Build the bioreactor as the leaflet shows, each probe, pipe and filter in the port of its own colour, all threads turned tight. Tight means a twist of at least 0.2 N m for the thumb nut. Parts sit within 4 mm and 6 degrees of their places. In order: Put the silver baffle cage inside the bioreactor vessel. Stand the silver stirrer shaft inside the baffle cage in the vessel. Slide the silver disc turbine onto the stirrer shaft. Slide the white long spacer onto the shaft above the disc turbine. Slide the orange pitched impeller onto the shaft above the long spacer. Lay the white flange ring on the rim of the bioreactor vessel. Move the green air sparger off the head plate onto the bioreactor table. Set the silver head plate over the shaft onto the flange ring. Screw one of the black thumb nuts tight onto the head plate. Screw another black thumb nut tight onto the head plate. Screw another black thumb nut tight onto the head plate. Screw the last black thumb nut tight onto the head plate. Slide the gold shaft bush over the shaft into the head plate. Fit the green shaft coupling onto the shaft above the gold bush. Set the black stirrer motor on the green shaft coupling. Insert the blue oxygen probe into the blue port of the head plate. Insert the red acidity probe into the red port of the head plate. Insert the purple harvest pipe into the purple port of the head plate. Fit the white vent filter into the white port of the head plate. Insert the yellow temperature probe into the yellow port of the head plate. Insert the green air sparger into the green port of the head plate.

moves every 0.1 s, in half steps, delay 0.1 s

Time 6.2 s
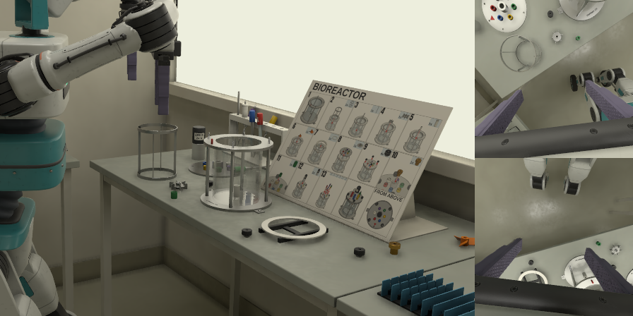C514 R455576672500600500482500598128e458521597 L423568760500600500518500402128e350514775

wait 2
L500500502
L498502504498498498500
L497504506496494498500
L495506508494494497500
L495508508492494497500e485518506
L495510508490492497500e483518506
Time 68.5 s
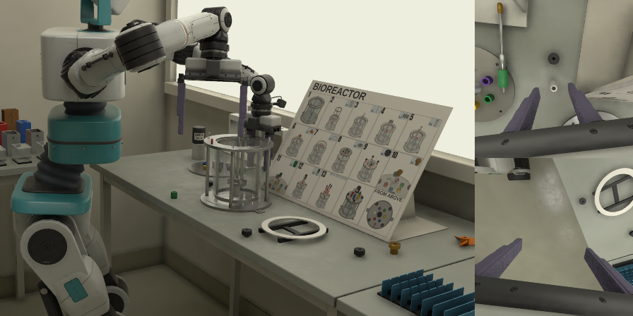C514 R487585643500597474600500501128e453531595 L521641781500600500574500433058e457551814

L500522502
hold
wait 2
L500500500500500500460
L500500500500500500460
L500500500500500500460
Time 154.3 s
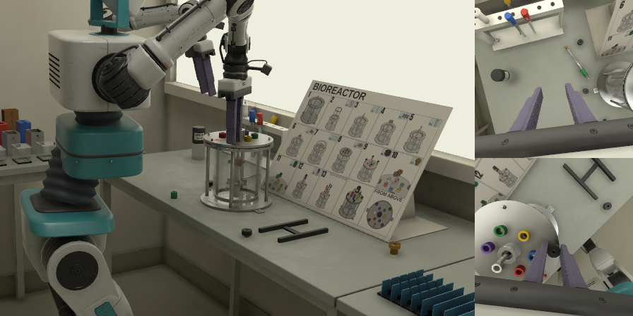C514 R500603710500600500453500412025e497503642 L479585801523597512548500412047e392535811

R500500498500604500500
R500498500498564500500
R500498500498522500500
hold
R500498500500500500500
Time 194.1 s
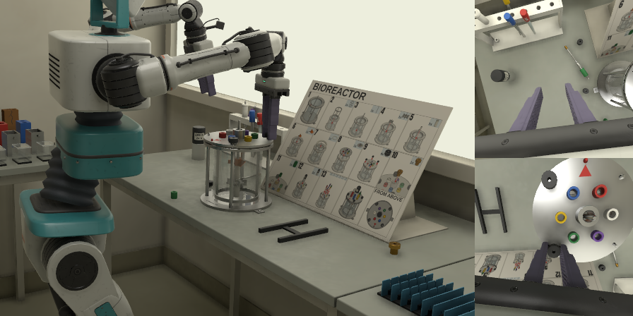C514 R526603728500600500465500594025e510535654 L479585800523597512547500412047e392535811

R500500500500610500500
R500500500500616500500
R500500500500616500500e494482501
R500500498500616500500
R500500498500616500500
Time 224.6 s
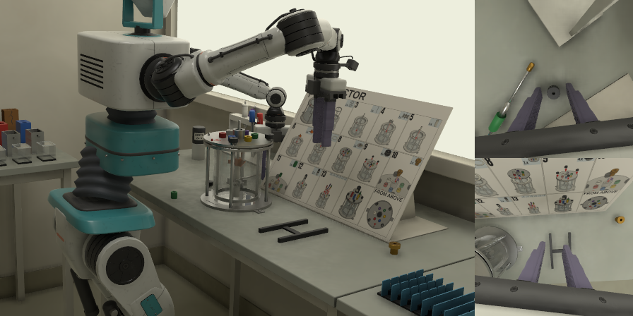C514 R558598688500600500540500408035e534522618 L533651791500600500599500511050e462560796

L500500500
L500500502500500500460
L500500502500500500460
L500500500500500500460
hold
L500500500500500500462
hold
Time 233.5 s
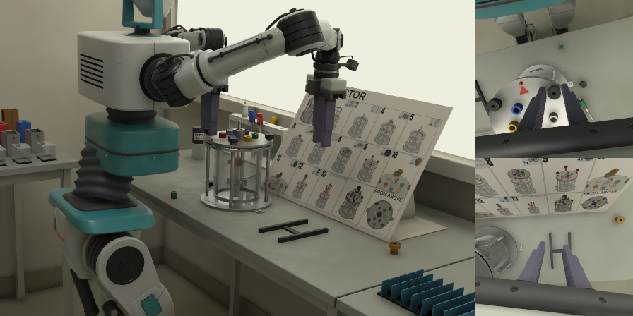C514 R558597688500600500540500408035e534522618 L483604735500600500440500580033e453544804

L500500500500384500500
L500500500500384500500e496478498
L500500500500384500500
L500500500500384500500
L500500500500384500500
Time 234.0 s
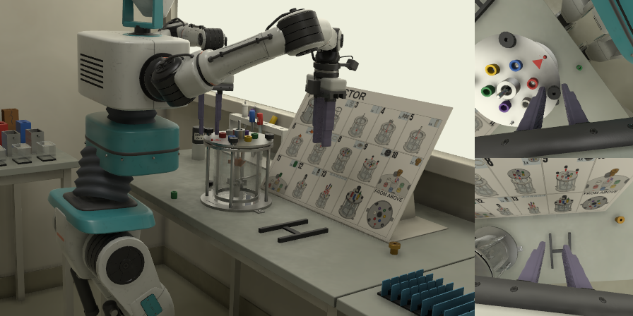C514 R558597688500600500540500408035e534522618 L483604735500600500402500482033e452539803

L500500500500384502500e494476497
L500500500500384500500
L500500500500384500500
L498500500500384500500
L500500500500384500500e492474497
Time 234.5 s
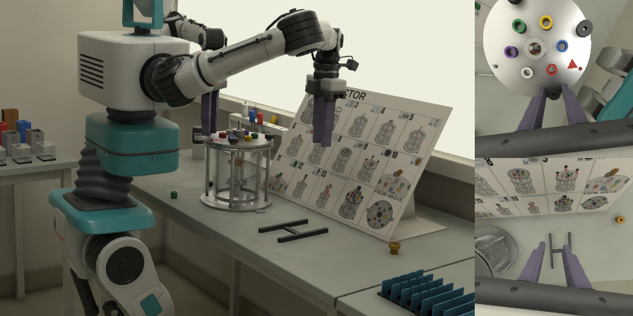C514 R558598688500600500540500408035e534522618 L483604735500600500472500404033e450533803

L500500500500386500500
L500500500500386500500
L500500500498384500500e490472495
L500500498498392500500
L500500500500432500500
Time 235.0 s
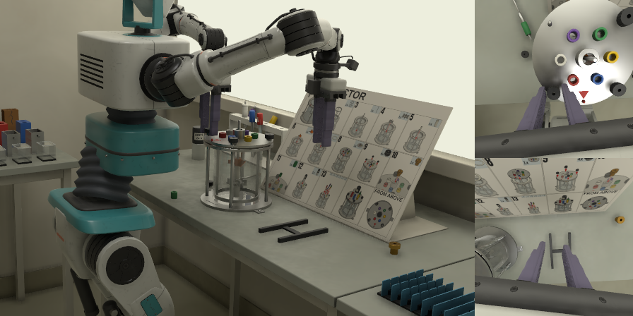C514 R558597689500600500540500408035e534522618 L483604735500600500573500432033e448526801

hold
hold
hold
L500500500500500500467
hold
hold
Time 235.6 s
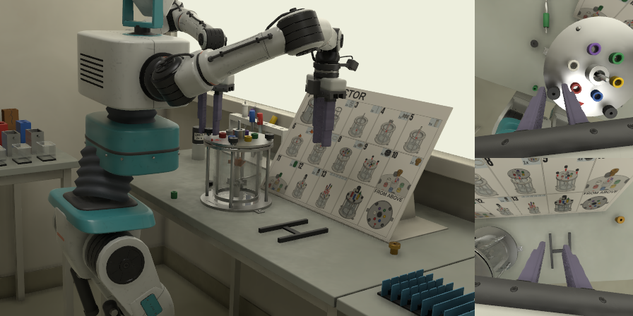C514 R558598688500600500540500408035e534522618 L483604735500600500590500457033e448524801

hold
hold
hold
L500500500500520500500
L500500500500552500500
L500500500500580500500
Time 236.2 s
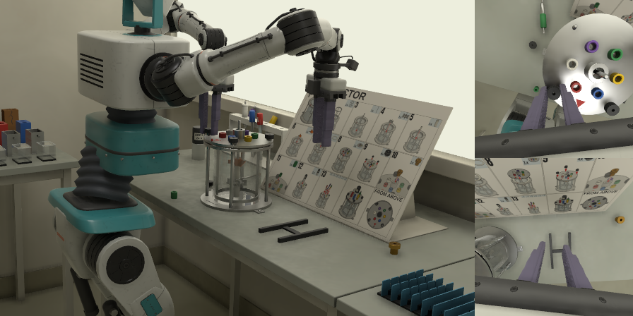C514 R558598688500600500540500408035e534522618 L482604735500600500585500447025e448525801

L500498500500602500500e506520505
L500498500500612500500
L500498500500616500500
L500498500500616500500e506520503
L500498500500616500500
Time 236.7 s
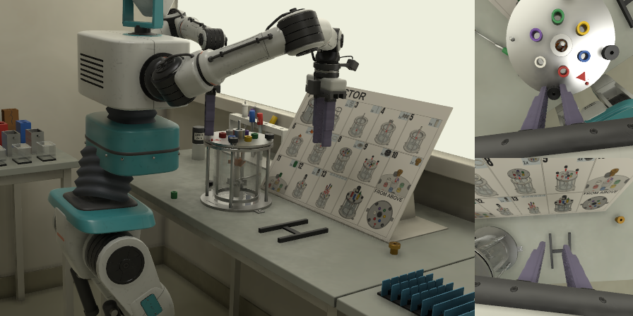C514 R558598688500600500540500408035e534522618 L483604735500600500500500400025e450531803

L500498500500616500500
L500498500500616500500
L500498500500616500500e506518501
L500498500500616500500
L500498500500616500500
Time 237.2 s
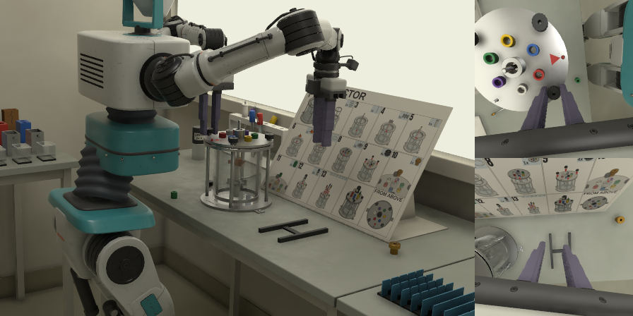C514 R558597688500600500540500408035e534522618 L482604735500600500411500455025e451537803

L500498500500616500500
L500498500500616500500e502510500
L500496500500616500500
L500496500500616500500
L500496500500616500500
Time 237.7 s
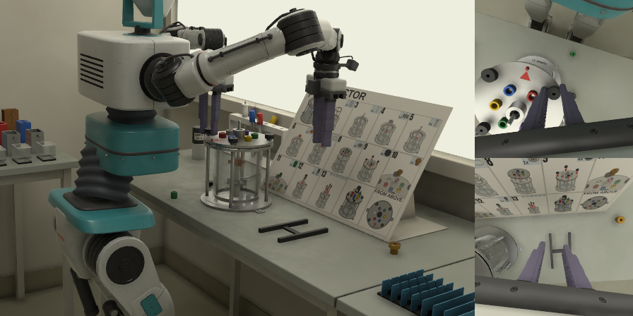C514 R558598688500600500540500408035e534522618 L482604735500600500420500560025e452542804

L500496500500616500500
L500496500500616500500e502512500
L502496500500616500500
L502496500500616500500
L502496500500616500500
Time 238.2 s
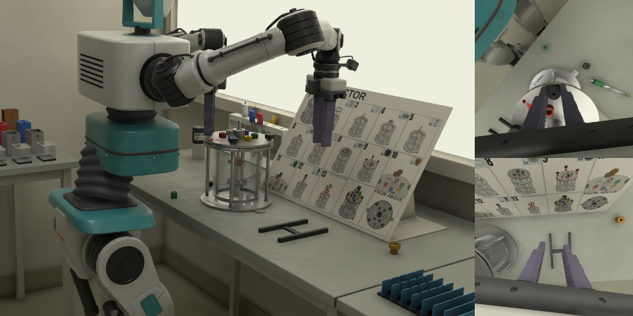C514 R558598688500600500540500408035e534522618 L482604735500600500518500598025e453548804

L500496500500616500500e502506498
L500496500500590500500
L500496500500542500500
L500496500500510500500
hold
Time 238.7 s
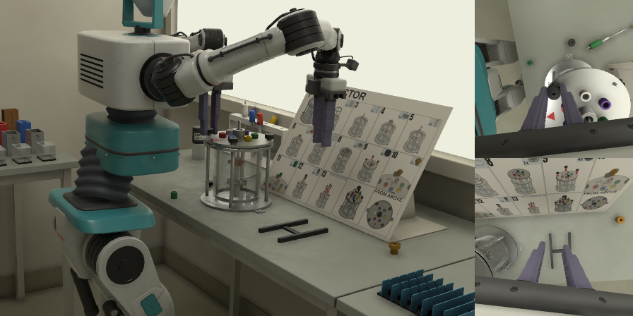C514 R558597688500600500540500408035e534522618 L482604735500600500580500561025e454551803

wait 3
L500492500
hold
hold
L500492500500500500510
L500492500500500500508
hold
hold
L498494500
hold
L498502500500480500500
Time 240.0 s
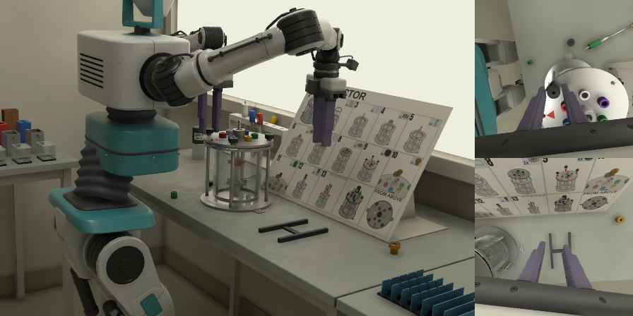C514 R558597688500600500540500408035e534522618 L482603735500600500580500561033e454550803

L498502500500444500500
L500500500500414500500
L500500500500396500500
L500500500500388500500
L500500500500384500500e496480502
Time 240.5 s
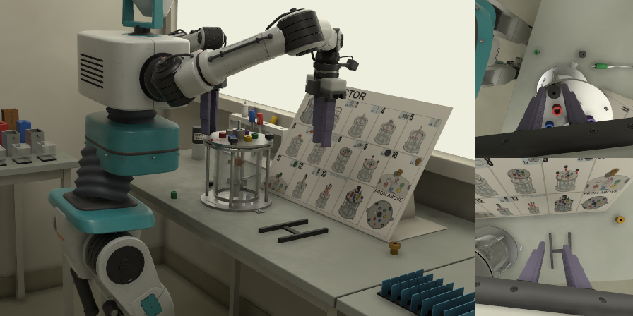C514 R558598688500600500540500408035e534522618 L482603735500600500532500595033e454548803

L500500500500384500500
L500500500500384500500
L500500500500384500500e496480500
L500500502500384500500
L500500500500384500500
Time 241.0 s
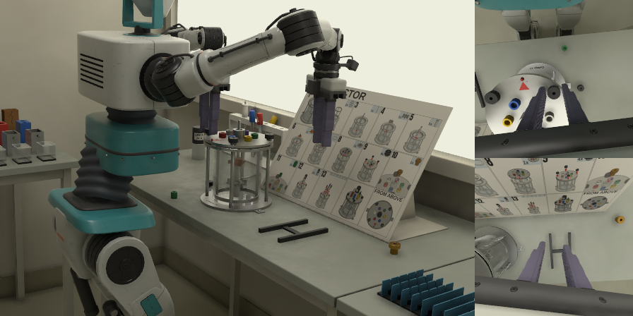C514 R558598688500600500540500408035e534522618 L482603735500600500430500571033e453543804

L500500500500384500500e496476498
L500500500500384500500
L500498500500384500500
L500500500500384500500
L500500500500384500500e494476497
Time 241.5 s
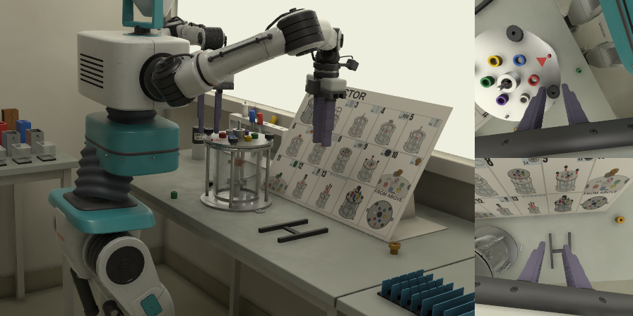C514 R558597688500600500540500408035e534522618 L482603735500600500405500469033e452538803

L500500500500384500500
L500500500500384500500
L500500498498384500500e492476497
L500500500498384500500
L500498500500386500500
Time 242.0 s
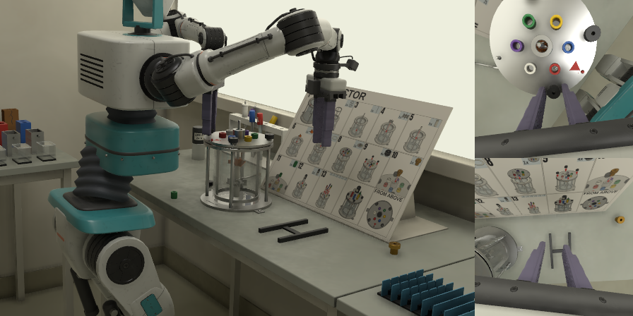C514 R558598688500600500540500408035e534522618 L482603735500600500486500401033e450531803

L498500500500386500500e493472491
L500500500500384500500
L500500500500384500500
L500500500500410500500
L500500500500458500500
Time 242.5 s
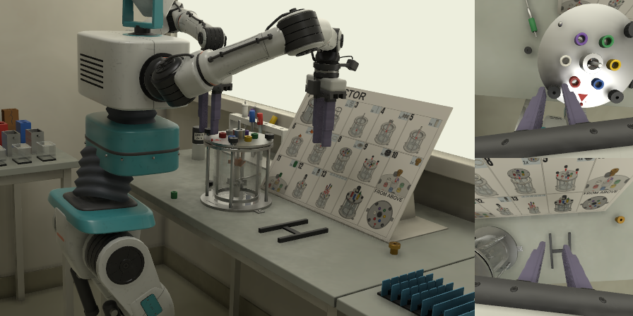C514 R558598688500600500540500408035e534522618 L482603735500600500582500443033e448524801

L500498500498490500500
hold
L500500500
hold
hold
L500504498
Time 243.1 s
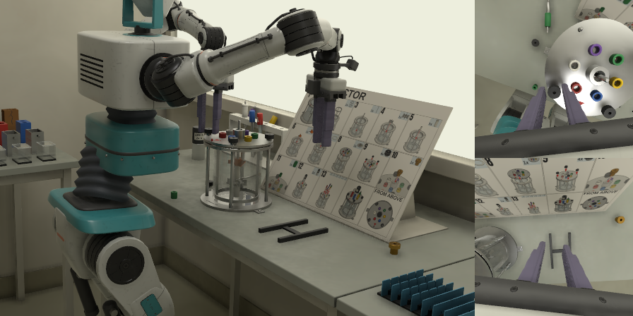C514 R558598688500600500540500408035e534522618 L482603735500600499591500459033e447523801

hold
L500502500
hold
hold
L500500500500500500467
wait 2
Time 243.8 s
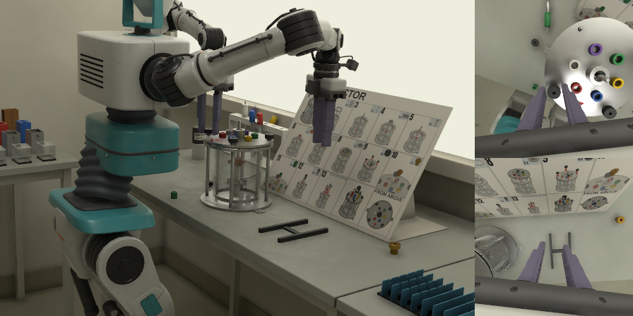C514 R558598688500600500540500408035e534522618 L482603735500600499591500459033e447524801

hold
hold
hold
L500500500500516500500
L500500500500552500500e504506498
L500500500500582500500
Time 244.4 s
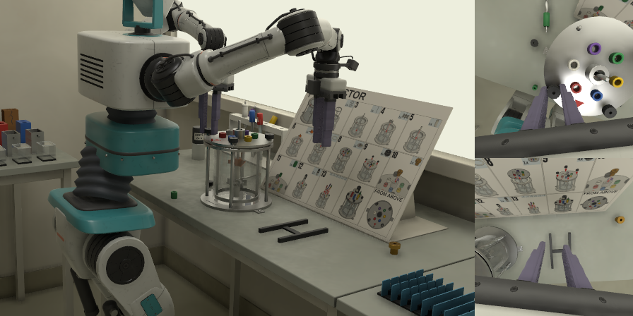C514 R558598688500600500540500408035e534522618 L482603735500600499589500455025e448524801

L500500500500602500500
L500500500500612500500
L500500500500616500500e508522503
L500500500500616500500
L500500500500616500500
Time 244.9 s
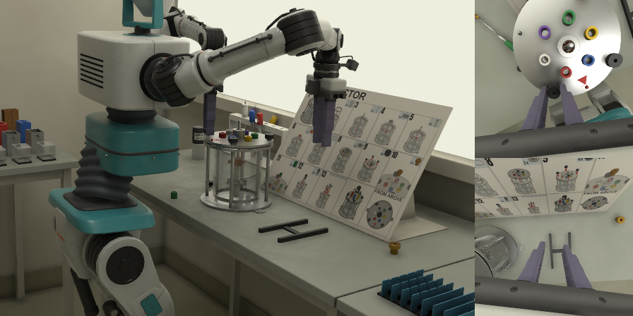C514 R558598689500600500540500408035e534522618 L482603735499600500514500401025e449530802

L500500500500616500500
L500500500500616500500e506516501
L500500498500616500500
L500500498500616500500
L500500498500616500500
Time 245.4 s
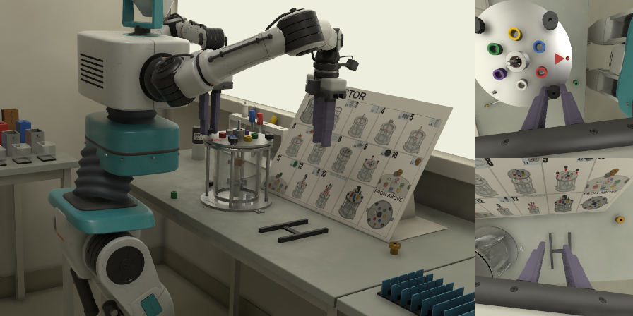C514 R558597689500600500540500408035e534522618 L482604735499600500418500443025e451536803

L500500498500616500500e504518502
L500500498500616500500
L500500498500616500500
L500500498500616500500e502516504
L498500498500616500500
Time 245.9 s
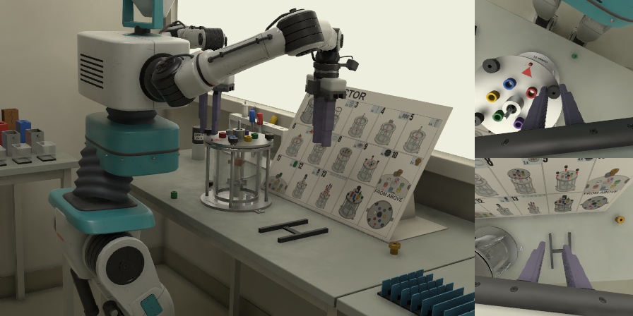C514 R558598689500600500540500408035e534522618 L483604735500600501412500548025e453542803

L498500498500616500500
L498500498500616500500
L498500498500618502500e502514502
L498500500500618502500
L498500500500616500500
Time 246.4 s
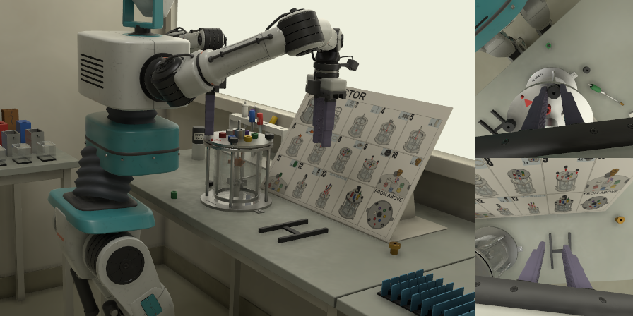C514 R558598689500600500540500408035e534522618 L483604735501600500504500600025e453547804

L498500500500616500500
L498500500500594500500
L498500500500546500500
L498500500500512500500
hold
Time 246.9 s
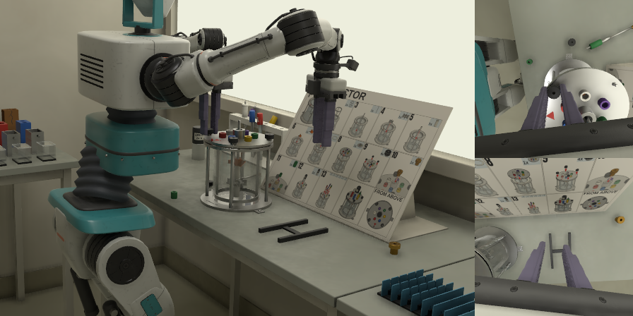C514 R558598688500600500540500408035e534522618 L483604735501600499579500561025e454551803

hold
L498500500500500500510
L498500500500500500508
hold
hold
L502500500500480500500e498490502
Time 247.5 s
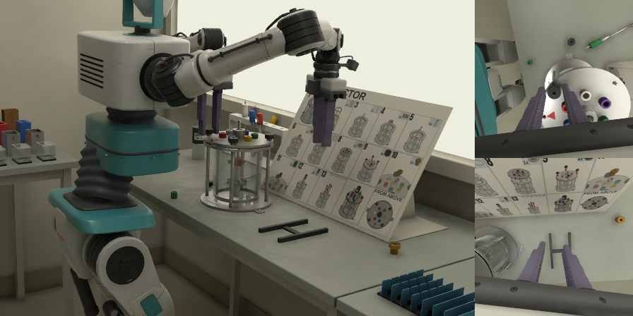C514 R558598688500600500540500408035e534522618 L482604735501600499580500560035e454551803

L502500500500442500500
L500500502500410500500
L500500502500392500500
L500500500500386500500e498482500
L500500500500384500500
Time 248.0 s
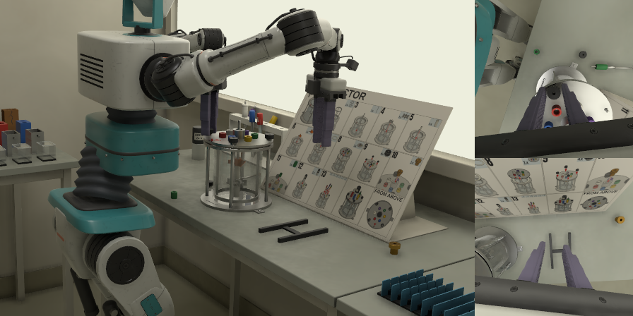C514 R558598688500600500540500408035e534522618 L482604735501600500531500595033e453548804

L500500500500384500500
L500500500500384500500e496480502
L500500500500384500500
L500500500500384500500
L500500500500384500500
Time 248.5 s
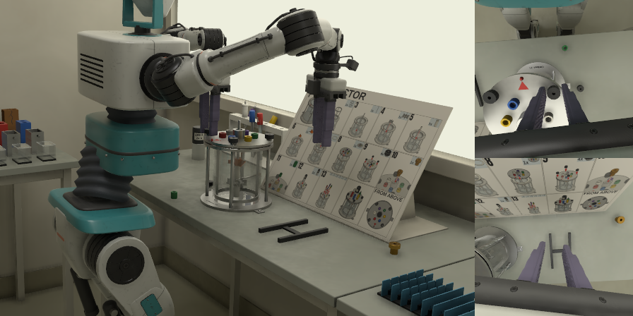C514 R558598688500600500540500408035e534522618 L482604735500600501429500570033e453543804

L500500500500384500500e494478501
L500500500500384500500
L500500500500384500500
L500500500500384500500e494478499
L500500500500384500500
